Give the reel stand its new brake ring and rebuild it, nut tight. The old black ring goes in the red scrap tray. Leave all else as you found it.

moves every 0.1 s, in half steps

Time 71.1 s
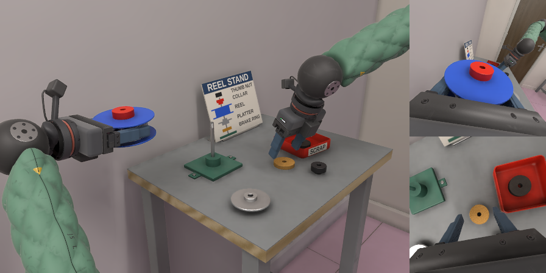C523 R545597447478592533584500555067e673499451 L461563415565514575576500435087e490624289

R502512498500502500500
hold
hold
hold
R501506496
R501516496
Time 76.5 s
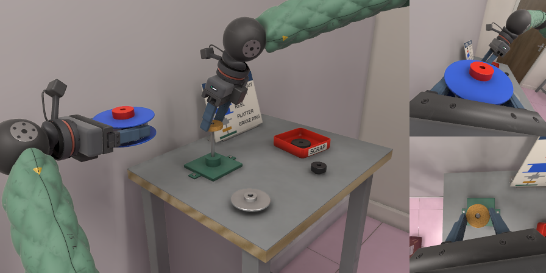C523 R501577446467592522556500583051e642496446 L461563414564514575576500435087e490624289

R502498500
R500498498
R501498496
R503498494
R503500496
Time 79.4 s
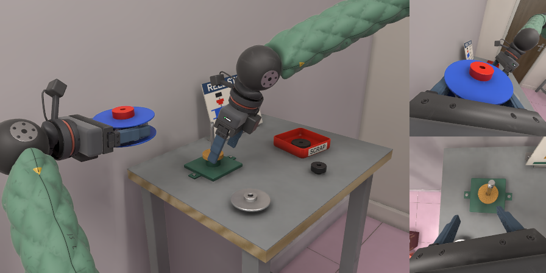C523 R508590430467592520551500586093e643497446 L461563414564514575576500435087e490624289

R546500392497490495500e493488491
R544504394499490496500e489492492
R541512399499490496500
R534516416498492498500
R524520441498494498500
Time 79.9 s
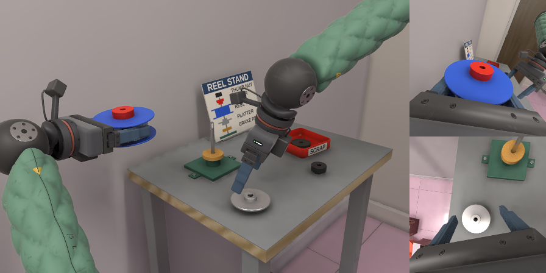C523 R518593406468593516544500590095e643492443 L461563414565514575576500435087e490624289

R514522466
R505514485498498500500
R501504494
hold
hold
R502514498
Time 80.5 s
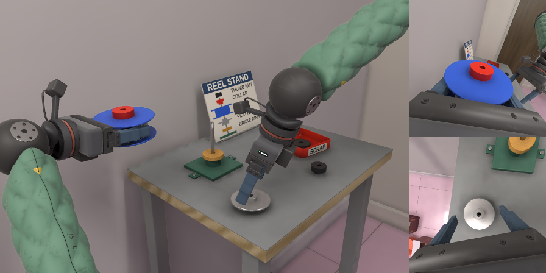C523 R519596403468594515543500590095e642492443 L461563415565514575576500435087e490624289

R502530498e474526508
R500538498e472530510
R500532498e474526508
R500518498
hold
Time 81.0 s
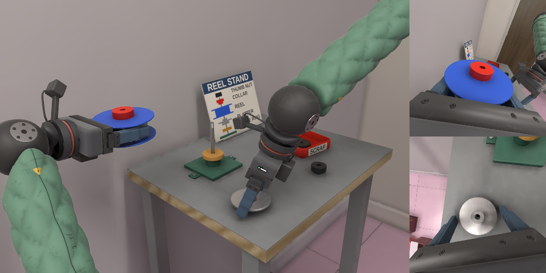C523 R519604404468594515543500590095e639495444 L461563415565514575576500435087e490624289

hold
R502496498500500500481
hold
R500498498
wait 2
R500498498502500500496
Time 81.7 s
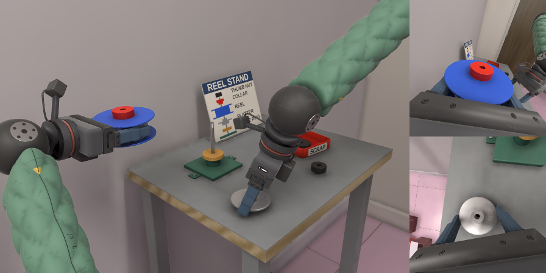C523 R519603404468594515543500590078e639495444 L461563415565514575576500435087e490624289

hold
R500498498500500500500
hold
hold
R500482498
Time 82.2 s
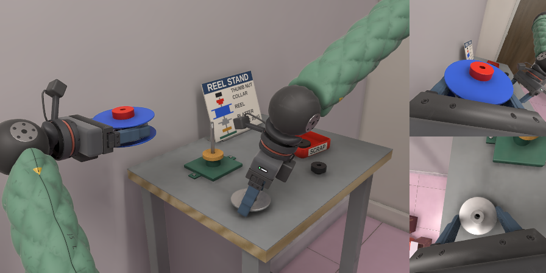C523 R519603404468594515543500590078e639495444 L461563415564514575576500435087e490624289

R500464498
R498440502
R496422510e513488496
R490410523500502500500e516490499
R484410536500504500500e512494500
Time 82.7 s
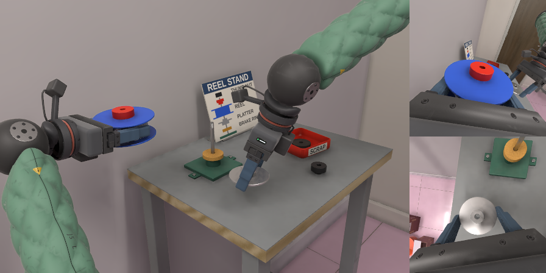C523 R518588406468593515543500590078e645490443 L461563414564514575576500435087e490624289

R477420555500506500500e504500501
R470432570500508500500e496506501
R466450582500510500500e487512504
R463462589502510500500e477518506
R463472589502510500500e470522507
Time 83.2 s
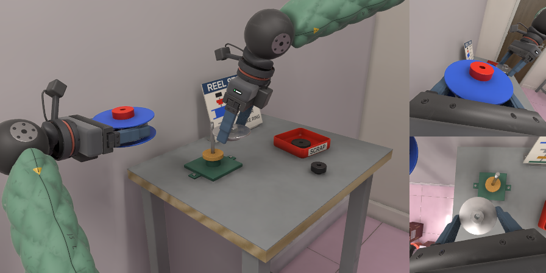C523 R510573425469594517550500587078e647490443 L461563415564514575576500435087e490624289

R463476589502510500500e466522507
R466484582502508500500e463524506
R471492568502508500500e463524506
R481504543
R490512523
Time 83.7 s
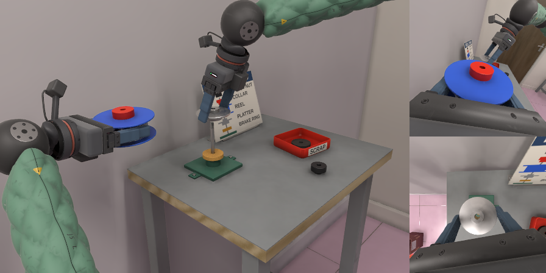C523 R502571445471594520556500583078e643494444 L461563415564514575576500435087e490624289

R497510508
hold
hold
hold
hold
R501498496
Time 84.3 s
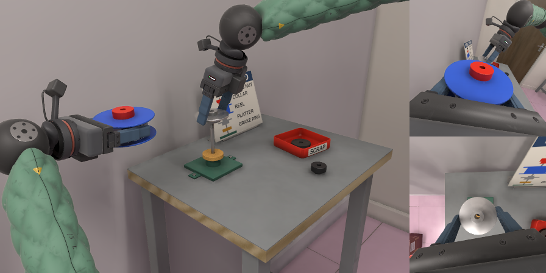C523 R501572446471594520556500583078e642494445 L461563414564514575576500435087e490624289

R501500496
R501502496
R500506498
R500508498
R500508498
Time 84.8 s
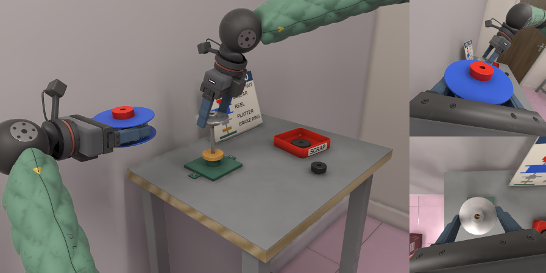C523 R501574446471594520556500583078e641495445 L461563415564514575576500435087e490624289

R501506496
R501508496
R501508496
R500508498
R501496496
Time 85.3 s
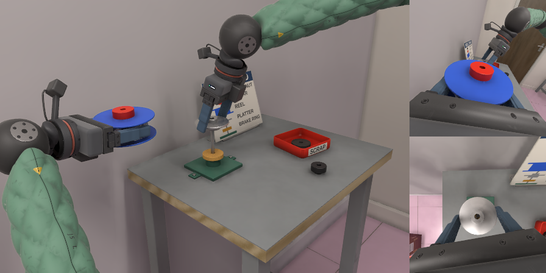C523 R501577446471593520556499583078e641495445 L461563415565514575576500435087e490624289

hold
hold
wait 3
R502496498
hold
R502498498
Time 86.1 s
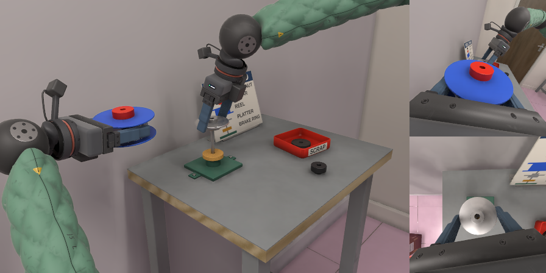C523 R501577446471594520556500583078e641495445 L461563414564514575576500435087e490624289

R500498498
R500498498
R501498496
R501500496
hold
hold
